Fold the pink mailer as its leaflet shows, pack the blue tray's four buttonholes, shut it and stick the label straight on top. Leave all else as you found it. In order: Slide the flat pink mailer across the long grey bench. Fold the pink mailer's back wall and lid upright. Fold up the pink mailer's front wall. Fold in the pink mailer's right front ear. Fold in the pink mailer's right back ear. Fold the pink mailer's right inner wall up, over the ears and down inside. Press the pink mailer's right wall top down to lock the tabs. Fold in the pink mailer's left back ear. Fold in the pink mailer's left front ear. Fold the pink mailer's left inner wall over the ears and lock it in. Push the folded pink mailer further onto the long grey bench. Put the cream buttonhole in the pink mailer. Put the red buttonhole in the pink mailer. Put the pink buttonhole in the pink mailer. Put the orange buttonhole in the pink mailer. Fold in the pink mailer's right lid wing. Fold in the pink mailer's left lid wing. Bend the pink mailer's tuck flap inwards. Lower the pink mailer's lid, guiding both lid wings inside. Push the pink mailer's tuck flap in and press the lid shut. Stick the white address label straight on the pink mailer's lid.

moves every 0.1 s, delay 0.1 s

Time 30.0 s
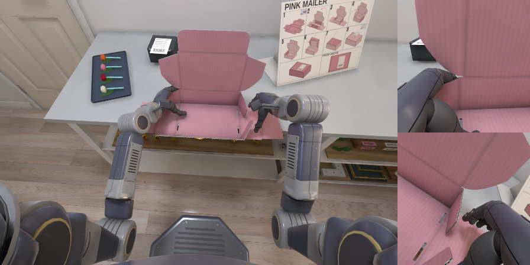C557 R553629349484598507500493600088t515495625i521596627m504599626r488599622l473595607e562629261 L487633370563571532518527405069t515495624i521411625m504411625r488410622l472409609e450631256

R525493476503506515500t500504500i500500498m500496500r500495500
R527495474504506516500t500504500i500500499m500496500 Lt486504498
R526499474504504517500t500502500m500500499l499503499 Lt486504498l499496499
R524503475504503518500t500510501i500494501m500498500
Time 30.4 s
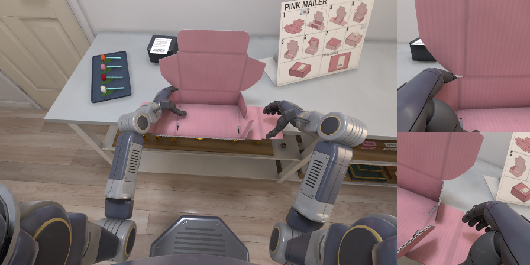C557 R563626339463592515510488599079t515500625i521593625m504594625r488593622l473591608e560631251 L487633370563571532518527405069t515494624i521411625m504411625r488410622l473411609e450631256

R522507475503503518500t500501500i500499500m500499500 Lt486503498l499496498
R520509475503502517500t500507500i500497500m500497500 Li499501500l500498499
R519510476504502517500t500499500i500501500m500499500 Lt486502498
R518513477504502518500t500497499i500503500
